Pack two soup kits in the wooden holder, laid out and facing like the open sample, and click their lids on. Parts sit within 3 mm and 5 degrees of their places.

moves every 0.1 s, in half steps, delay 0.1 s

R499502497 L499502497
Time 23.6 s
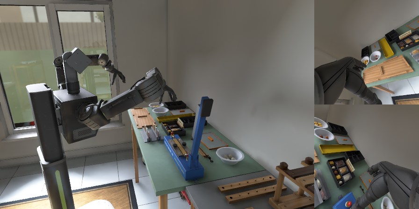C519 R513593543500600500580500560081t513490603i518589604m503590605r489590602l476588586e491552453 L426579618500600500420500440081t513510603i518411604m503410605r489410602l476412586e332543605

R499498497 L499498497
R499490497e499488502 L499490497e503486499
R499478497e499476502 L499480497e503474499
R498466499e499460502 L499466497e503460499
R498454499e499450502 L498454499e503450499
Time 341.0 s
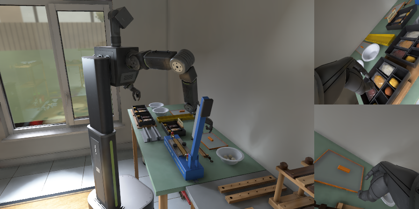C519 R573637522499600501600501493017t513518604i513559605m506537562r491534555l482533550e525528493 L451629675500600500400500499005t512474604i513448606m505464563r491466555l482467550e358553685

R546526374498540499500t499496501i499505501m500500501r500500501l500500501 L417470624500520500500
R542528373498540499500 L417470624500520500500
R539528376498540499500 L417470622498520499500
R533524387498538499500t500498500 L418468620498522499500
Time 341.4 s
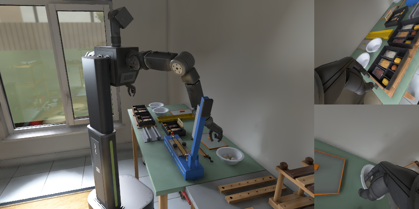C519 R582641502499600501596501471016t513519604i513559605m505536562r492534555l482533550e526530493 L438624695499600500400499508005t512474604i513448606m505464563r491466555l482467550e351542683

R526522403498534499500 L420468619499522497500
R515516423498526499500 L425470610499520497500
R506512445498518499500 L432476597499518497500
R498508468499510497500 L446482575499514497500
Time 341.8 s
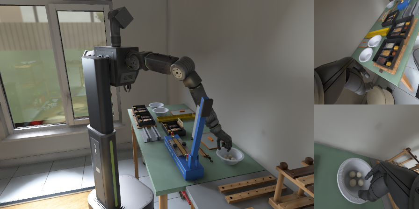C519 R589645485499600501588501453018t512518604i513561605m505537562r492534555l482533550e526536494 L426619714499600500402500519005t512474604i513448606m505464563r491466555l482467550e349539682

R493504483499506497500 L458488556500510500500
L475494532
hold
hold
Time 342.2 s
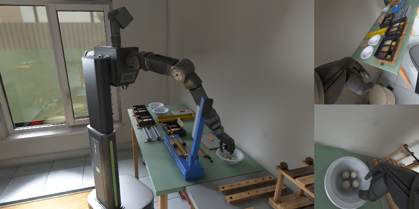C519 R590646481499600500586501449018t512518604i513561605m505537562r492534555l482533550e526538494 L419616725500600499403500526005t512474604i513448606m505464563r491466555l482467550e351540683

L496504501
hold
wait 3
R485498501
L494504498
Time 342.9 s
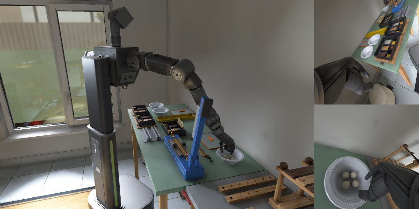C519 R590646481499600500586501449018t512518604i513561605m505537562r492534555l482533550e526539494 L418616725500600500403500526005t512474604i513448606m505464563r491466555l482467550e351540684

hold
hold
L496504501
hold
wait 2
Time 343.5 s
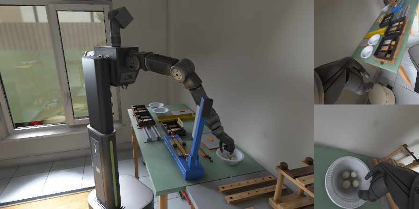C519 R590646482499600500586501449018t512518604i513561605m505537562r492534555l482533550e526538494 L418616725500600500403500526005t512474604i513448606m505464563r491466555l482467550e351540684

hold
R487498500
hold
R485496499
hold
R486496497
R486496497
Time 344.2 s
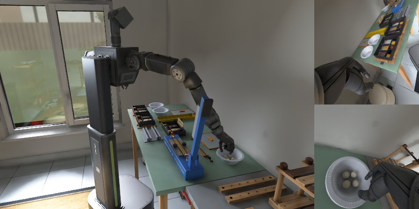C519 R590645482499600500586501449018t512518604i513561605m505537562r492534555l482533550e526538494 L418616725500600500403500526005t512474604i513448606m505464563r491466555l482467550e351540684

R486496497499500502500
R485496499
R487496500e503516503
R442530466496514507500e451558463
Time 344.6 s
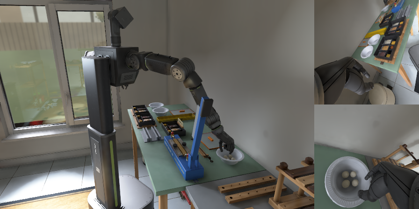C519 R589645481499600500586501449018t512518604i513561605m505537562r492534555l482533550e526537494 L418616725500600500403500526005t512474604i513448606m505464563r491466555l482467550e351540684

R492504504506508494500e507520511 Le514504509
R492504506501500496500e494530500
R496498507 Le516496509
Re510524514
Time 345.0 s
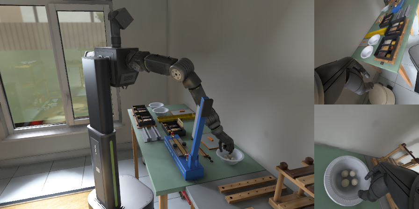C519 R589645481499600500585501448018t512518604i513561605m505537562r492534555l482533550e525537493 L418616725500600500403500526005t512474604i513448606m505464563r491466555l482467550e351540684

R501500504e514516515
Re526512530 Le515504507
R496500501e520512521
Re522508522
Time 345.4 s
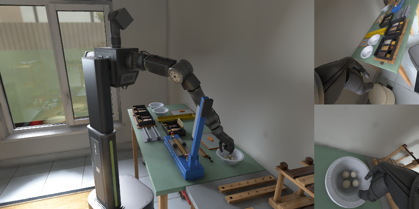C519 R589646482500600500586500449018t512518604i513561605m505537562r492534555l482533550e523539492 L418616725500600500403500526005t512474604i513448606m505464563r491466555l482467550e351540684

Re517510518
Re520508521
Re522508524
Re523508525
Re523508525
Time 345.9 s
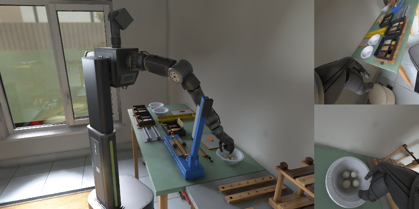C519 R589646482500600500586500449018t512518604i513561605m505537562r492534555l482533550e523539491 L418616725500600500403500526005t512474604i513448606m505464563r491466555l482467550e351540684

R497502497
hold
hold
hold
hold
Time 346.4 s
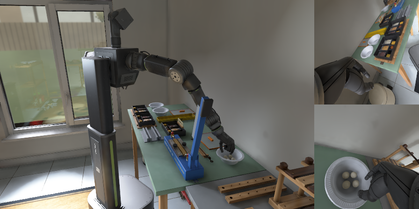C519 R590646481500600500586500449018t512518604i513561605m505537562r492534555l482533550e524539492 L418616725500600500403500526005t512474604i513448606m505464563r491466555l482467550e351540684

hold
R501510498
R509524497
R514544496
R511560497497500501500
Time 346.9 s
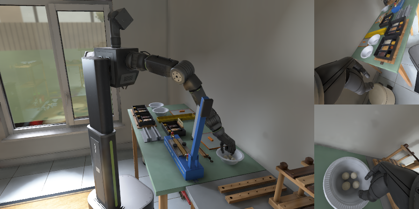C519 R592648481500600501586500449018t512518604i513561605m505537562r492534555l482533550e526540494 L418616725500600500403500526005t512474604i513448606m505464563r491466555l482467550e351540684

R503560499
R492552499
R486532497
hold
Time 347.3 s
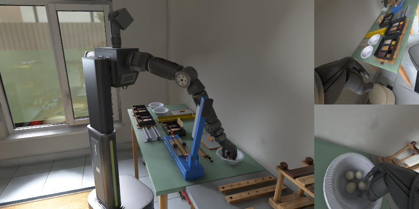C519 R594656481500600500586500449018t512518604i513561605m505537562r492534555l482533550e532548503 L418616725500600500403500526005t512474604i513448606m505464563r491466555l482467550e351540684

hold
hold
hold
hold
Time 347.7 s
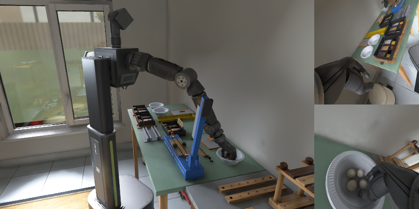C519 R593658481500600500586500449018t512518604i513561605m505537562r492534555l482533550e532550504 L418616725500600500403500526005t512474604i513448606m505464563r491466555l482467550e351540683

hold
hold
R491500495
hold
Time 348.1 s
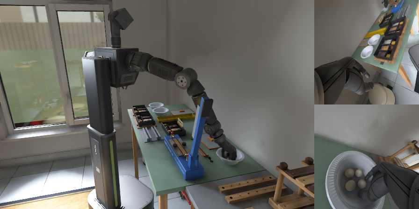C519 R594658481500600500586500449018t512518604i513561605m505537562r492534555l482533550e532550504 L418616725500600500403500526005t512474604i513448606m505464563r491466555l482467550e351540683

hold
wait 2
Rt500506500i500495500
Rt500510500i500490500
Rt500503500i500498500m500500499l500500499
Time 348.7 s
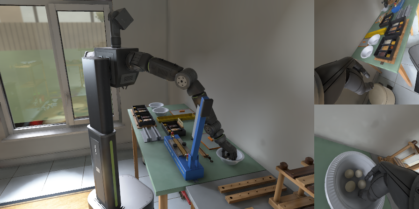C519 R594657481500600500586500449017t512518604i513560605m505537562r492534555l482533550e532550504 L418616725500600500403500526005t512474604i513448606m505464563r491466555l482467550e351540684

Rt500501500i500499500m499500500l501500500
Rt500501499i500497499
Rm500500499r500500499l500500499
Rr500500498
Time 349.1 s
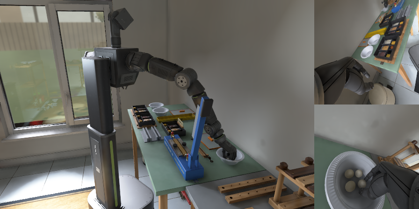C519 R594657481500600500586500449010t512523604i513555605m505537562r492534555l483533550e532550504 L418616725500600500403500526005t512474604i513448606m505464563r491466555l482467550e351540684

Rt500502500m500500498l500500498
hold
Rm500500499
hold
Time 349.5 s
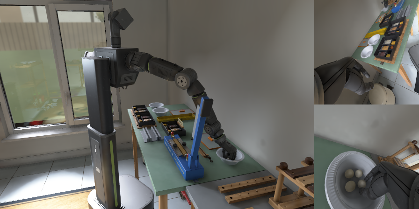C519 R594658481500600500586500449009t512524604i513554605m505537560r492534553l482533548e532550504 L418616725500600500403500526005t512474604i513448606m505464563r491466555l482467550e351540684

hold
R490484499e506504508
R490466499r500500499e498484493
R489436501500498500500e485458468
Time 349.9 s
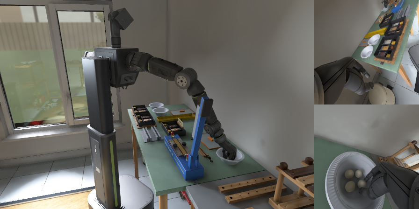C519 R594656481500600500586500449009t512524604i513554605m505537560r492534553l482533548e532550504 L418616725500600500403500526005t512474604i513448606m505464563r491466555l482467550e351540684

R483418507502492501500
R473412523502478501500
R463418540502464501500e449450443 Le511508510
R459436554500454500500
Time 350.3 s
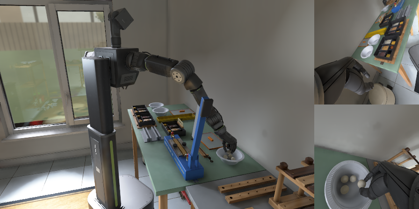C519 R593644483500600500589500455009t512524604i513554605m505537560r492534553l482533548e526540494 L418616725500600500403500526005t512474604i513448606m505464563r491466555l482467550e351540683

R459452560500450500500
R458470562500448500500
R458482562500448500500
R459490560500448500500
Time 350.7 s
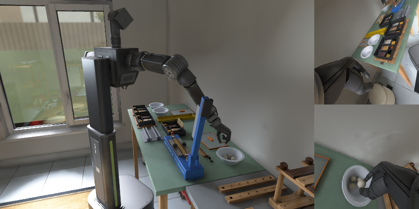C519 R587636492500600499598500480009t512524604i513554605m505537560r492534553l482533548e517533486 L418616725500600500403500526005t512474604i513448606m505464563r491466555l482467550e351540684

R459494560502448501500
R457498559502448501500
R457500559502448501500
R457502559501448498500
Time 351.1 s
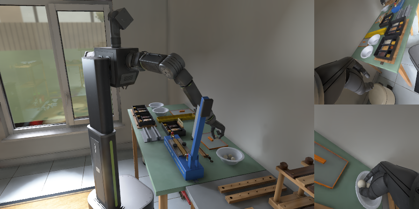C519 R581634502500600499600500509009t512524604i513554605m505537560r492534553l482533548e512531483 L418616725500600500403500526005t512474604i513448606m505464563r491466555l482467550e351540684

R457502559501448498500
R457502559500448500500
R455502559500450500500
R454502561500450500500
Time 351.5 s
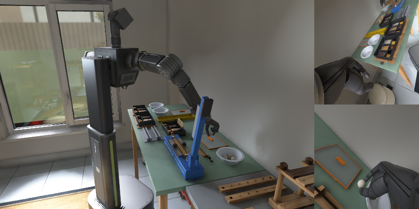C519 R575634512501600499593499537009t512524604i513554605m505537560r492534553l482533548e510532481 L418616725500600500403500526005t512474604i513448606m505464563r491466555l482467550e351540684

R452502562502450501500
R450500561502448501500
R448500561502448501500
R444500559500448500500
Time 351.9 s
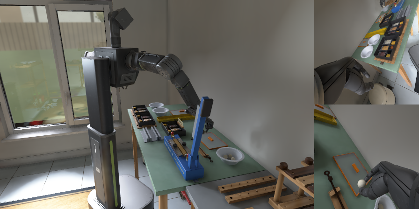C519 R568635522501600500579499561009t512524604i513554605m505537560r492534553l482533548e509532481 L418616725500600500403500526005t512474604i513448606m505464563r491466555l482467550e351540684

R442502561500450500500
R439502562500450500500
R439502562500450500500
R436502561500448500500
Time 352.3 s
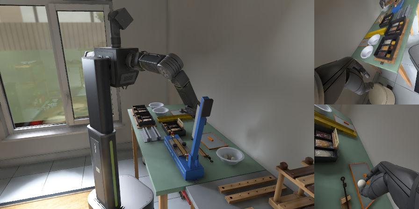C519 R560635532501600500559499581009t512524604i513554605m505537560r492534553l482533548e510532481 L418616725500600500403500526005t512474604i513448606m505464563r491466555l482467550e351540684

R433500562500448500500
R430502563500448500500
R429502563499448502500
R426502564501450503500
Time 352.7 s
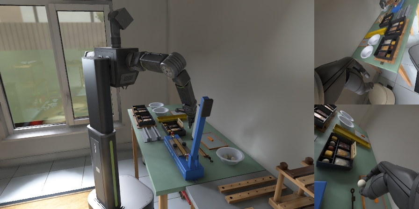C519 R550634542502600500533500594009t512524604i513554605m505537560r492534553l482533548e514530484 L418616725500600500403500526005t512474604i513448606m505464563r491466555l482467550e351540684

R422502563501450503500
R420502562502450501500
R418502563500448500500
R413502566500448500500
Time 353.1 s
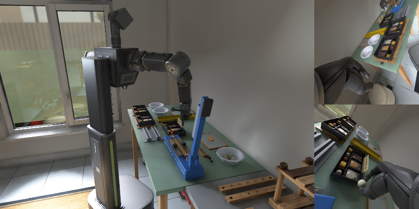C519 R538635552501600500506500600009t512524604i513554605m505537560r492534553l482533548e520530488 L418616725500600500403500526005t512474604i513448606m505464563r491466555l482467550e351540684

R410502569502448501500
R405502570502448501500
R403500569500448500500
R403500569498448499500
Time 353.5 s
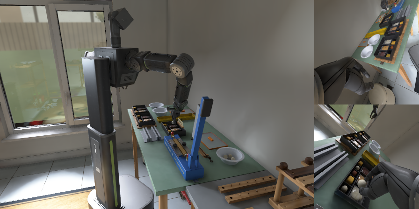C519 R525635562500600502477498597009t512524604i513554605m505537560r492534553l482533548e525532493 L418616725500600500403500526005t512474604i513448606m505464563r491466555l482467550e351540683

R401500568499450497500
R401502568499450497500
R399502568499450497500
R400502566499450497500
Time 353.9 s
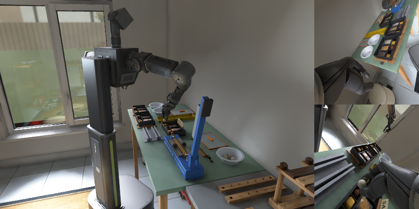C519 R510635573500600501451499587009t512524604i513554605m505537560r492534553l482533548e528542496 L418616725500600500403500526005t512474604i513448606m505464563r491466555l482467550e351540683

R400500566499448497500e518588554
R402500566501448498500e518588565
R400500566500448500500
R402500566500450500500
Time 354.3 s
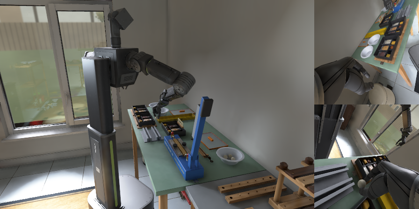C519 R495635583501600501428500569009t512524604i513554605m505537560r492534553l482533548e530556504 L418616725500600500403500526005t512474604i513448606m505464563r491466555l482467550e351540683

R406500561500452500500
R430500544500464500500
R458502524
hold
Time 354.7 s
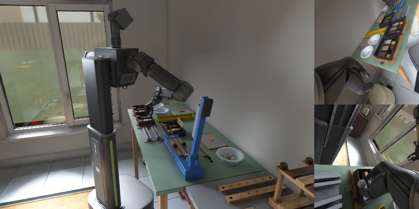C519 R483635593500600501413500550009t512524604i513554605m505537560r492534553l482533548e531571517 L418616725500600500403500526005t512474604i513448606m505464563r491466555l482467550e351541683

hold
hold
hold
R466502520500484500500e499510535 Le518500510
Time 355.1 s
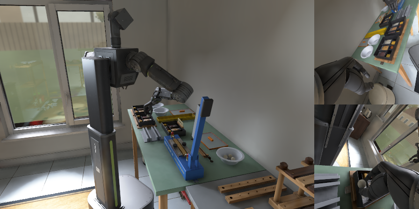C519 R482635593500600501413500548009t512524604i513554605m505537560r492534553l482533548e531573519 L418616725500600500403500526005t512474604i513448606m505464563r491466555l482467550e351540683

R439504539499470497500e495534572
R422518550501460498500
R427534549499464497500 L496506501
R448544535500474500500
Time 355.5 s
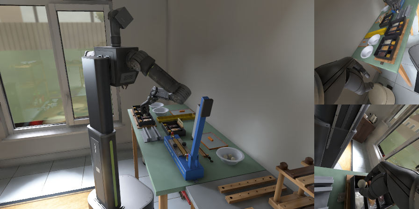C519 R474636599501600501406500535009t512524604i513554605m505537560r492534553l482533548e529578528 L418616725500600500403500526005t512474604i513448606m505464563r491466555l482467550e351540684

R468544519
R485532506500494500500
hold
hold
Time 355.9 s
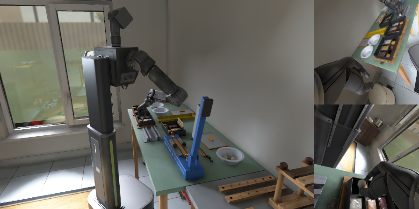C519 R469642602500600501404500527009t512524604i513554605m505537560r492534553l482533548e526584536 L418616725500600500403500526005t512474604i513448606m505464563r491466555l482467550e351539684

hold
hold
hold
R494502498
